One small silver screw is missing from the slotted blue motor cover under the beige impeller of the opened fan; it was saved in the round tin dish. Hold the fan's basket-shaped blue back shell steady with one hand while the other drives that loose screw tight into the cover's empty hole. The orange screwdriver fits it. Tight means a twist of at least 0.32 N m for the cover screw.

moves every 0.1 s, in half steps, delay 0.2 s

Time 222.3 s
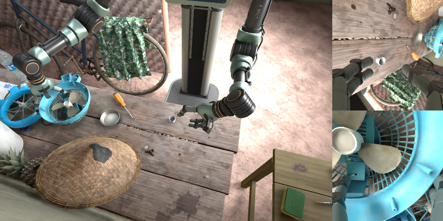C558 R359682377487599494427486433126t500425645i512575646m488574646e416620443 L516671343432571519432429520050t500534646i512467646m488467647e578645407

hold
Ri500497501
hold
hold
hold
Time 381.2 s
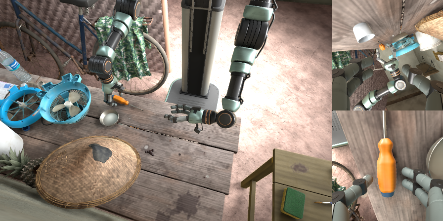C558 R431696390500600500457500410050t500466646i512533646m488533646e456621464 L500681356408526531460451423050t500534646i512467646m488467647e574615396

hold
Rt500505500
Rt500505500i500495500m500495500
Rt500505500i500495500m500495500
Rt500505500i500495500
Rt500505500i500495500m500495500
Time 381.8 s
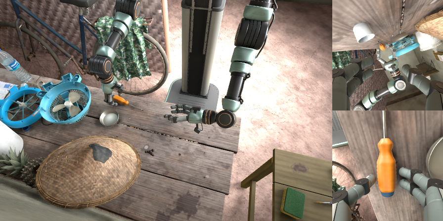C558 R431696390500600500457500410035t500474646i512525646m488526646e456621464 L500681356408526531460451423050t500534646i512467646m488467647e574615396

Rt500505500i500495500m500496500
Rt500505500i500495500m500496500
Rt500503500i500495500m500496500
Rt500502499i500499500m500499500
Rt500511496i500493498m500493498
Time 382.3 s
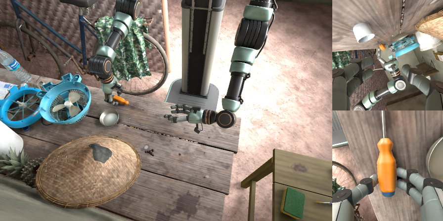C558 R431696390500600500457500410027t500478646i512521647m488522647e456621464 L500681356408526531460451423050t500534646i512467646m488467647e574615396

Rt500521491i500485494m500486495
Rt500527487i500479491m500480492
hold
Ri500479492m500480492
hold
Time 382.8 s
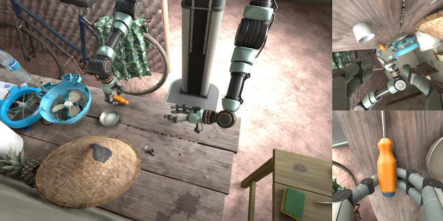C558 R431696390500600500457500410023t500480645i512520646m488521646e456621464 L500681356408526531460451423050t500534646i512467646m488467647e574615396

Rt500525489
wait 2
R502492502500502500500
R502486502500504500500
R500488502500508500500
R501494504500512500500
R501498508500518500500
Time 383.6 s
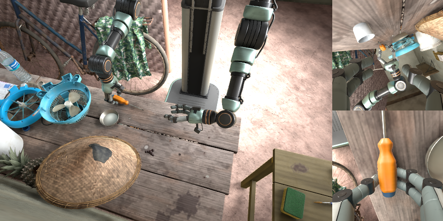C558 R431695390500600500455500411023t500480645i512520646m488521646e455621464 L500681356408526531460451423050t500534646i512467646m488467647e574615396

R501498508500522500500
R501498508500524500500
R502498510500524500500
R502498510500524500500
R503496508500524500500
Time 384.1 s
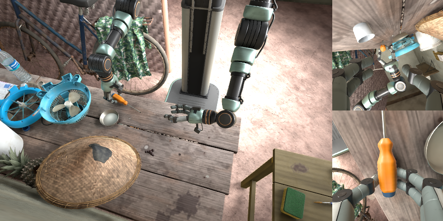C558 R431695391500600500440500420023t500480645i512520646m488521646e455621466 L500681356408526531460451423050t500534646i512467646m488467647e574615396

R503496508498524500500
R501498508498522500500
R501498508500520500500
R503498508500518500500
R503498506500514500500
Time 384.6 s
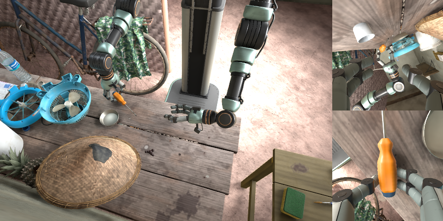C558 R431695393500600500424499435023t500480645i512520646m488521646e455621468 L500681356408526531460451423050t500534646i512467646m488467647e574615396

R501500506500512500500
R501502504
R502504502
hold
hold
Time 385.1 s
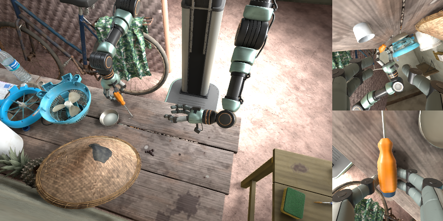C558 R431696394500600500418500443023t500480645i512520646m488521646e455621469 L500681356408526531460451423050t500534646i512467646m488467647e574615396

R500498502
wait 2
R500498500
R498498498
R495498497
R497498496
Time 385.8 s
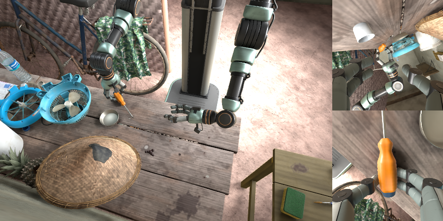C558 R431696394500600500418500443023t500480645i512520646m488521646e455621468 L500681356408526531460451423050t500534646i512467646m488467647e574615396

R500500498
R500502500
hold
hold
hold
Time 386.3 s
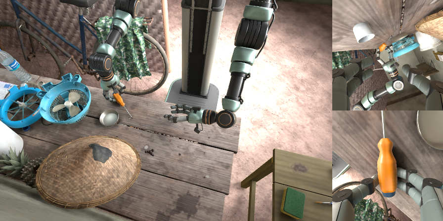C558 R430696393500600500418500443023t500480645i512520646m488521646e455621467 L500681356408526531460451423050t500534646i512467646m488467647e574615396

Rt500513496i500489497m500489497
Rt500500499i500499500m500499500
Rt500499500i500501500m500502500
Rt500498500i500503500m500503500
Rt500497500i500504500m500504500
Rt500492500i500509500m500508500
Rt500483500i500516500m500515500
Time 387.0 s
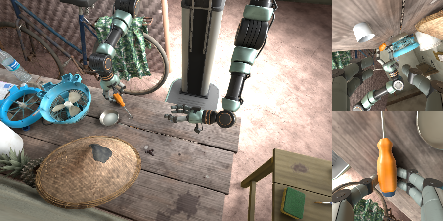C558 R430696393500600500418500443030t500477645i512523647m488524646e455621467 L500681356408526531460451423050t500534646i512467646m488467647e574615396

Rt500477500i500522500m500522500
Rt500474500i500526500m500527500
Rt500474500i500528499m500528500
Rt500471500i500528499m500526500
Ri500521499m500521499
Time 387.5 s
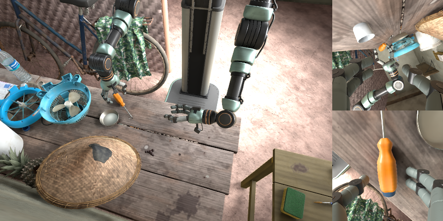C558 R430696393500600500418500443081t500451646i512548647m488549647e455621467 L500681356408526531460451423050t500534646i512467646m488467647e574615396

hold
Rt500495499
Rt500498500i500501500
hold
hold
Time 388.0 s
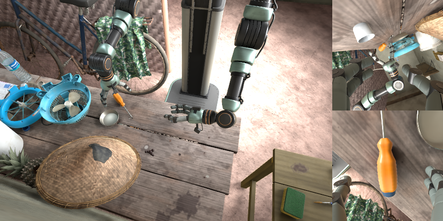C558 R430696393500600500418500443126t500425645i512574646m488574646e455621467 L500681356408526531460451423050t500534646i512467646m488467647e574615396

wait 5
R502492502
R502480502
R500468502
R500462502
R500462502
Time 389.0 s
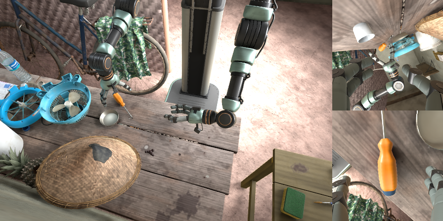C558 R430694393500600500418500443126t500424646i512574646m488574646e454621468 L500681356408526531460451423050t500534646i512467646m488467647e574615396

R500462502
R508464497
R516470489500500498500
R525480481
R532490476501500496500
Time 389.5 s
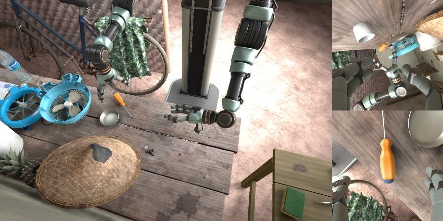C558 R432684392500600500418500443126t500424646i512574646m488574646e453621469 L500681356408526531460451423050t500534646i512467646m488467647e574615396

R536498473501498496500
R537500471
R538502473500498498500
R538502473499498496500
R538500473
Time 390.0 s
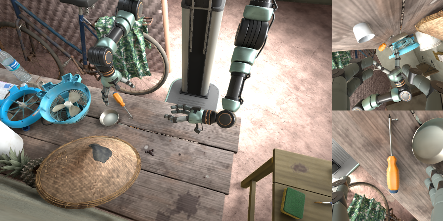C558 R439683386503600500418502442126t500424646i512574646m488574646e461623461 L500681356408526531460451423050t500534646i512467646m488467647e574615396

R536500473502498498500
R536500473501498496500
R538502473
R538502473499500496500
R538500473499498496500
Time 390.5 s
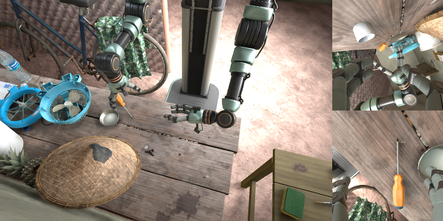C558 R449684378506600501420506441126t500424646i512574646m488574646e469623453 L500681356408526531460451423050t500534646i512467646m488467647e574615396

R534502474
R534504474499498496500
R529508479
R521514484
R515520491
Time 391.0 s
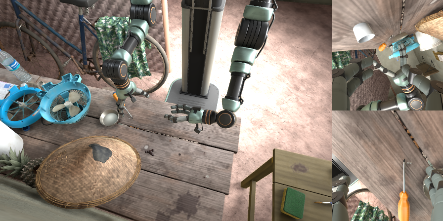C558 R458685371509600501421508440126t500424646i512574646m488574646e475622446 L500681356408526531460451423050t500534646i512467646m488467647e574615396

R508522497
R504522499500500498500
R500522502
R498520502
R500518502
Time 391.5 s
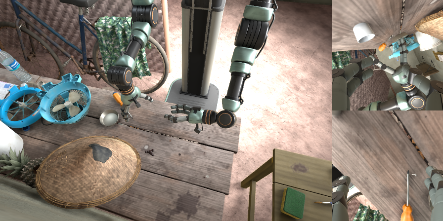C558 R461691369510599501421509440126t500424646i512574646m488574646e476621444 L500681356408526531460451423050t500534646i512467646m488467647e574615396

R500512502
hold
hold
hold
R502502502
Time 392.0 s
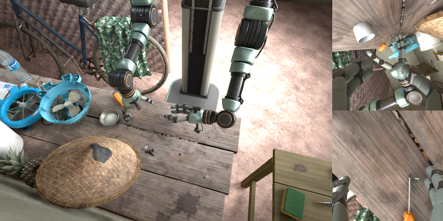C558 R461695369510599501421509440126t500424646i512574646m488574646e475621444 L500681356408526531460451423050t500534646i512467646m488467647e574615396

R502504502
R504504501
R504504501500498502500
R505502503
hold
R503498504
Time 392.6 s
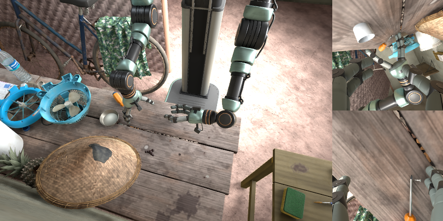C558 R462696369509600501421508439126t500424646i512574646m488574646e476621444 L500681356408526531460451423050t500534646i512467646m488467647e574615396

hold
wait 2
R502500502
R502502502
R503500504
R505498505
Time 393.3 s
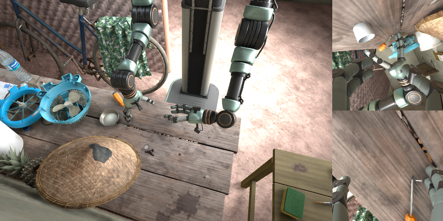C558 R462697369510600501421508439126t500424646i512574646m488574646e476621444 L500681356408526531460451423050t500534646i512467646m488467647e574615396

R507500507
R507498507m500499501
R507496507
R508496509
R508496509
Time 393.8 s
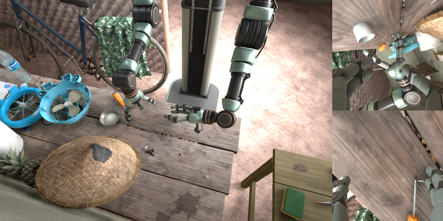C558 R463696370509600501421508439126t500424646i512574646m488575646e478622445 L500681356408526531460451423050t500534646i512467646m488467647e574615396

R510494510
R510492508
R510492508
R507494507
R505496507
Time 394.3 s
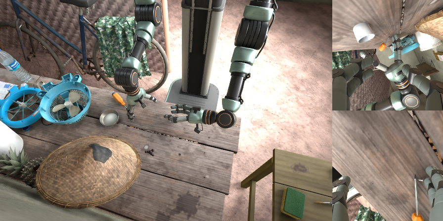C558 R466695372509600501421508439126t500424646i512574646m488574647e480622447 L500681356408526531460451423050t500534646i512467646m488467647e574615396

R503496504
R503496504
hold
hold
hold
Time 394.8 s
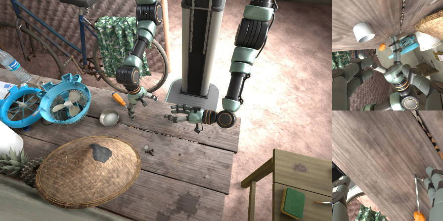C558 R467695373510600501421508439126t500424646i512574646m488574647e481622448 L500681356408526531460451423050t500534646i512467646m488467647e574615396

hold
hold
R502498500
hold
R504498501
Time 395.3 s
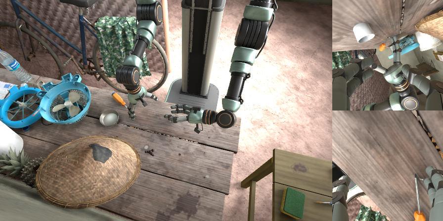C558 R467695373510600501421508439126t500424646i512574646m488574647e481622448 L500681356408526531460451423050t500534646i512467646m488467647e574615396

R505498503
R505498503
R505496503
R505496503
R505496503
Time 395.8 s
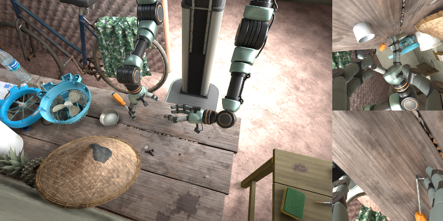C558 R468694373510600501421508439126t500424646i512574646m488574647e482622449 L500681356408526531460451423050t500534646i512467646m488467647e574615396

hold
R503498504
hold
hold
hold
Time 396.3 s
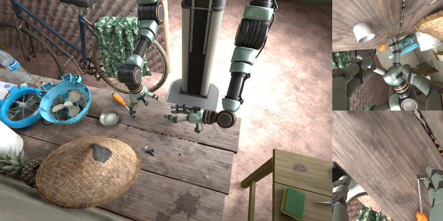C558 R469694374510600501421508439126t500424646i512574646m488574647e483622449 L500681356408526531460451423050t500534646i512467646m488467647e574615396

R497486507
R490472514
R476462527500500498500
R463462541
R450474558
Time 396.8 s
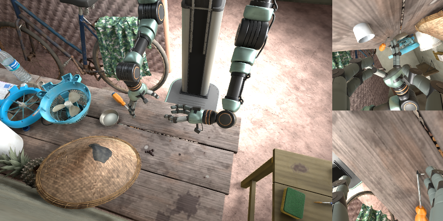C558 R465688377510599501421509439126t500424646i512574646m488574647e482623452 L500681356408526531460451423050t500534646i512467646m488467647e574615396

R443488567
R440496572
R438496574
R442496572
R440496572
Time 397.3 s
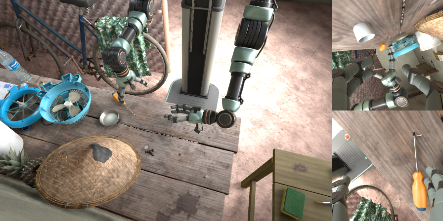C558 R452686393510599501421509439126t500424646i512574646m488574647e467623469 L500681356408526531460451423050t500534646i512467646m488467647e574615396

R442498572
R442498572
R453504557
R465514543
R484526523
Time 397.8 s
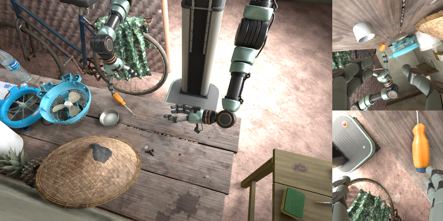C558 R436687412511599501421509439126t500424646i512574646m488574647e447615487 L500681356408526531460451423050t500534646i512467646m488467647e574615396

R497530507
R506528499
R508520497
R507510495
R507502495
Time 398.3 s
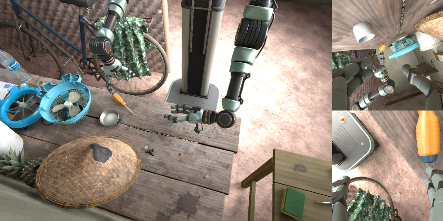C558 R435694413511599501421509439126t500424646i512574646m488574647e448615487 L500681356408526531460451423050t500534646i512467646m488467647e574615396

R507498495
R505498495
R504498497
hold
R499490504
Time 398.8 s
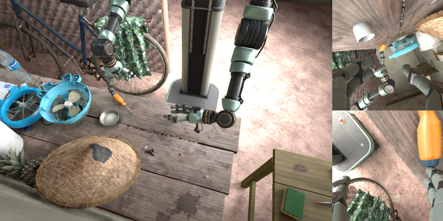C558 R436694412510599501421509439126t500424646i512574646m488574647e450616486 L500681356408526531460451423050t500534646i512467646m488467647e574615396

R497482507
R497468507
R504458499
R520464476
R538478452
